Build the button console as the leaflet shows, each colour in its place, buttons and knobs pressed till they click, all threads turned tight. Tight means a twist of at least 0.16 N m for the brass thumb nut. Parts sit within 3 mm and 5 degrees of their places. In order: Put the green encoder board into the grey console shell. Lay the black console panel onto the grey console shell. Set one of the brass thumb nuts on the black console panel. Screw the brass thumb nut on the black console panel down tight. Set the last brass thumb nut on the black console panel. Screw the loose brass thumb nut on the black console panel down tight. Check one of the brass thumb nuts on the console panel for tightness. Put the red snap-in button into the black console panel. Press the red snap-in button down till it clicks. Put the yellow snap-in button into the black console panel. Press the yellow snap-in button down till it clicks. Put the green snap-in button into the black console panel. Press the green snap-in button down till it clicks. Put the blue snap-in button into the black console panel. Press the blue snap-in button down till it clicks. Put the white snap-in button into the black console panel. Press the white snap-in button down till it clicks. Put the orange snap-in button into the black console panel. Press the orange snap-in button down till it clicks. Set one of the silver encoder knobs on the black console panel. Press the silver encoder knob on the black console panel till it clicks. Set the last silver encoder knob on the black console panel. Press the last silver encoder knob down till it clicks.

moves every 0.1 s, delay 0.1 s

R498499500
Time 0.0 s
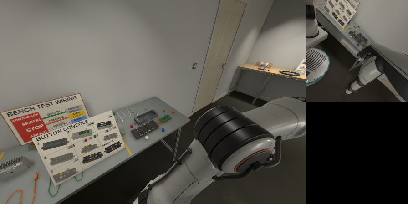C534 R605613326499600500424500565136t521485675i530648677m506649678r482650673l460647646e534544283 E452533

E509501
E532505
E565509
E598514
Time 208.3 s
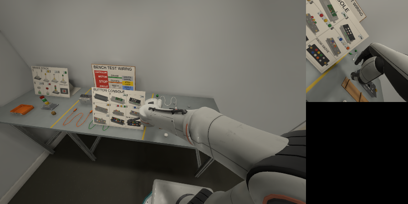C542 R495641374519595526491475596019t521538676i525595678m506561606r486557594l470555585e541533252 E508541

R479492480497517505500m499500500
R479493481496517505500
R479494484495516505500
R479496486494516505500i501500500m499500500
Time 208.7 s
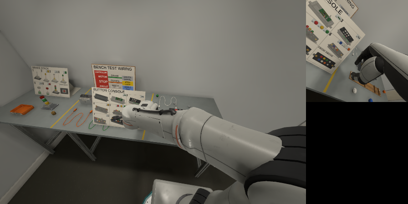C542 R487638364517597519518478596019t521538676i525595678m506561606r486557594l470555585e539533253 E508541

R480498488494516504500
R483501490495514503500m499500500
R487504493496510502500m499500500
R490507496496507500500
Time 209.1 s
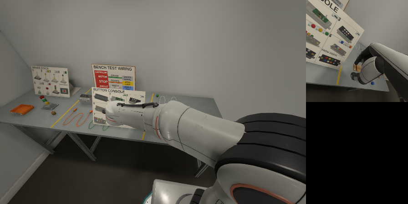C542 R479637357514599508541487590019t521538676i526595678m505562606r486557594l470555585e532534259 E508541

R495505499m498500500
Ri500501500
hold
Ri500501500
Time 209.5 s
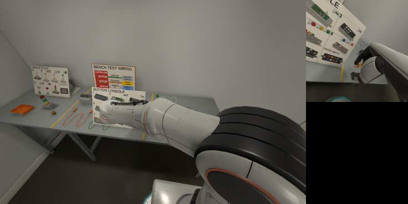C542 R476640355515599503547490588019t521538676i527595678m504561606r486557594l470555585e528535262 E508541

Rm498500500
Ri501500500
R501499500
R501499501m498501500
hold
R501500500
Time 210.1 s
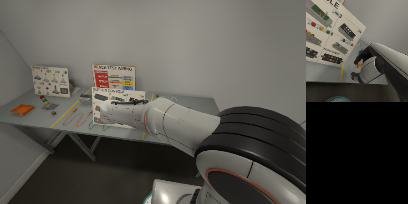C542 R476639356515599503546490588019t521538676i529595678m502561605r486557594l470555585e528535262 E508541

Ri500500499
hold
B500502500
Ri499500500m499500500 B501507500
B501515500
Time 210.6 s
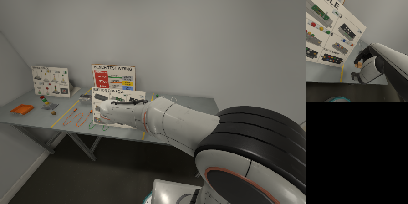C542 R476640356515599503546490588020t521538676i530596678m501562605r486557594l470555585e528535262 E508541

Rr499500500 B501523500
B502530500
B503538500
B503544500
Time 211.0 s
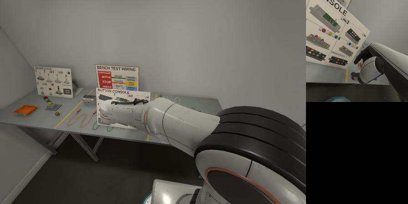C542 R476640356515599503546490588020t521538676i530596678m501561605r485557594l470555585e530535262 E508541

B503550500
B503554500
B504559499
B504563499
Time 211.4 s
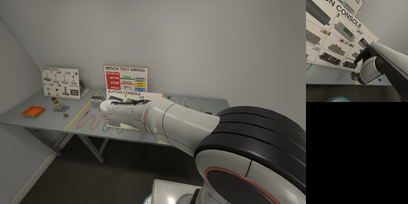C542 R476640356515599503546490588020t521538676i530596678m501561605r485557594l470555585e531535262 E508541

B504567500
B504569500
B505571500
Rr499500500 B505570500
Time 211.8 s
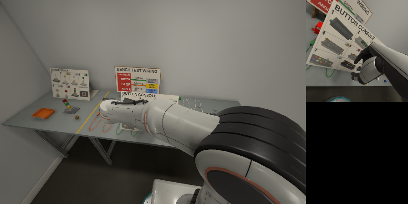C542 R476640356515599503546490588020t521538676i530596678m501561605r485557594l470555585e532535261 E508541

B505570500
B504569500
B504567500
B504563499
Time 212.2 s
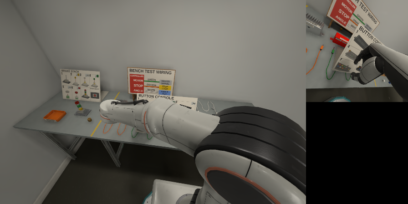C542 R476640356515599503546490588020t521538676i530596678m501561605r484557594l469555585e532535261 E508541

B504558499
B503554500
B503550500
B503543500
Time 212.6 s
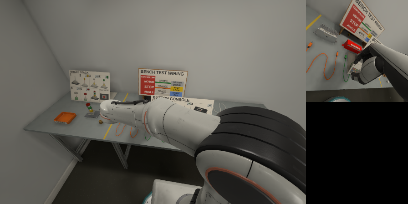C542 R476640356515599503546490588020t521538676i530596678m501561605r484557594l469555585e531535261 E508541

B503536500
B502528500
B501522500
B501515500
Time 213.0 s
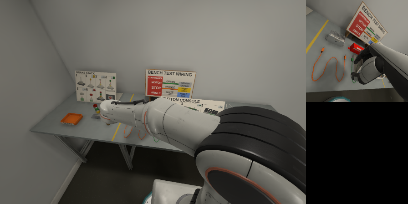C542 R476640356515599503546490588020t521538676i530596678m501561605r484557594l469555585e530535262 E508541

hold
hold
hold
hold
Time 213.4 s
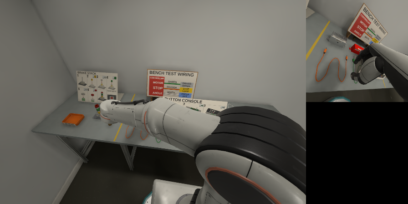C542 R476639356515599503546490588020t521538676i530596678m501561605r484557594l469555585e528535262 E508541

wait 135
Rr500500499
hold
hold
hold
hold
hold
hold
hold
hold
hold
hold
hold
hold
hold
hold
hold
hold
hold
hold
hold
hold
hold
hold
hold
hold
hold
hold
hold
hold
hold
hold
hold
hold
hold
Rt503501500i502501500m498501501
Rt532511499i500524501m498501512r500499505
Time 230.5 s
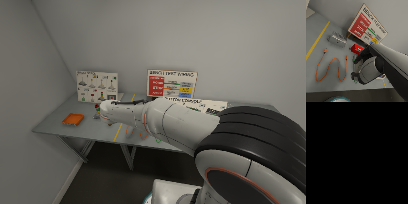C542 R476640356515599503546490588020t521538676i530596678m501561605r484557594l469555585e528535262 E508541

Rt562541484i506558494m499518548r499504535l501498513
Rt568567461i513588473m499574571r495553573l492521551
Rt537582442i511571468m498643533r492628552l478576559
Rt495572444i506545469m492624495r491635509l469613521
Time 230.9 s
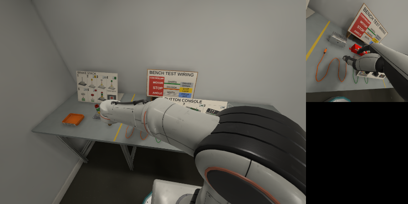C542 R476640356515599503546490588030t594589651i541673664m498608674r484582657l468563623e528535262 E508541

Rt481545464i499518483m501575468l479589488
Rt486519484i498509490m503523481l495544475
Rt493505498i498504495m506510490r499511490l502514488
R500501503500501500500i498502498m505504495r499508492l502507493
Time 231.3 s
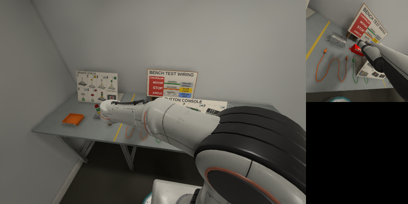C542 R476640356515599503546490588040t582648604i542702639m500714648r475698646l442670625e528535262 E508541

R497506512502504500500m503502498r500506494
R493511523503507500500
R492517532504509500500t502499500i499500500
R494520538505509500500t501499500m501500500
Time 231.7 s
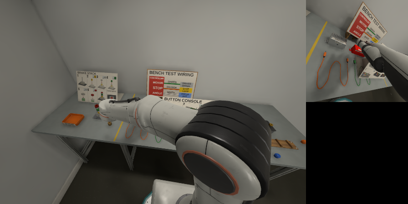C542 R473643363515599505553488584042t579648606i540704638m504718645r475706638l443675621e523537267 E508541

R498521540505508499500t499500500i499500500
R502520539505507499500t499500500m501500500
R508522539505505499500
R514522537505502499500i499500500m501500500
